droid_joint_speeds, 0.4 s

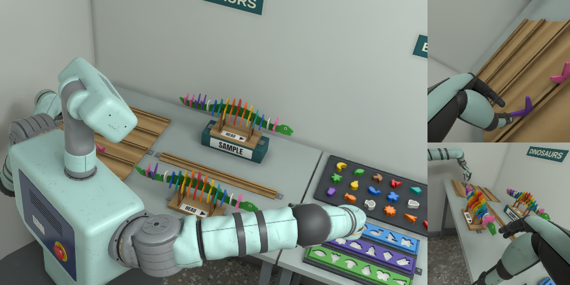R joints 95 58 -129 70 -149 -69 -69, 499 -235 172, -32 32 -89, 41 89 17, 81, tips 13 -10 103, 18 89 104, 3 90 105. L joints -5 27 43 102 60 -90 18, 321 589 72, 0 0 -100, -90 -43 0, 6, tips 12 -26 105, 13 -53 106, 5 -36 62. Torso joints 311. Base. Camera -416 -812 1354, 54 53 -65, 74 -67 7

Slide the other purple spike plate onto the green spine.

[0.00, 0.00, 0.00, 0.00, 0.00, 0.00, 0.00, 0.00, 0.000, 0.000, 0.000, 0.000, 0.000, 0.000, 0.000, 0.000, 0.000, -0.01, -0.04, -0.02, -0.09, -0.07, 0.15, -0.11, 1.00, 0.001, -0.010, -0.004, 0.002, 0.011, -0.004, 0.000, 0.000, 0.000, 0.000, 0.000, 0.000, 0.000]
